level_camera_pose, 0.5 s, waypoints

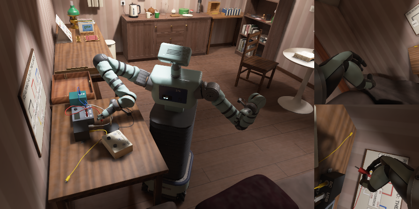R -296 790 1046, -69 63 35, -52 -10 -85, 0, tips 16 32 90, 15 50 90, 6 37 53. L 436 735 954, -56 76 -33, 37 59 71, 15, tips 14 -20 91, 14 -59 92, 5 -37 62. Base. Camera 998, 2 55 83, 100 -4 0
R426698512431563535448490415000t500500500i500500500m500500500 L609684489444576467537559571015t500500500i500500500m500500500 B500500500

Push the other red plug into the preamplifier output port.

R441710520420546539456500410000t502518488i504483490 L609684488444576467537559571015t499501500
